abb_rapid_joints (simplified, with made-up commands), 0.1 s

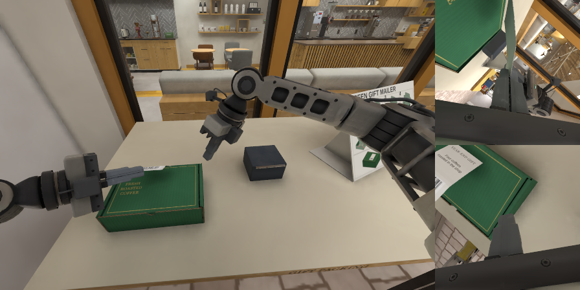R joints 82 46 -73 105 96 -79 25, 456 -109 164, 9 41 -91, 56 -78 -30, 0. L joints 67 63 -81 119 126 -19 63, 438 69 172, 33 -90 -29, 49 -10 87, 0. Torso joints 345. Base. Head -18 37. Camera 123 -27 453, 76 -25 -60, -31 -95 0
T_ROB_R: MoveAbsJ [81.8,45.8,-73.0,104.7,95.5,-78.6,24.9], v10, fine, tool0;
T_ROB_R: g_MoveTo 0.0;
T_ROB_L: MoveAbsJ [67.5,63.4,-81.1,118.7,125.7,-18.6,62.5], v10, fine, tool0;
T_ROB_L: g_MoveTo 0.2;
Set_torso [345.3];
Set_base [0.0,0.0,0.0];
Set_head [-18.0,36.8];

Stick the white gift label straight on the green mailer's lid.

T_ROB_R: MoveAbsJ [81.8,44.9,-73.2,104.2,95.1,-78.5,25.3], v40, fine, tool0;
T_ROB_L: MoveAbsJ [63.6,62.8,-80.1,117.6,126.5,-18.3,59.0], v200, fine, tool0;
T_ROB_L: g_MoveTo 0.0;
Set_base [-0.1,0.0,0.0];
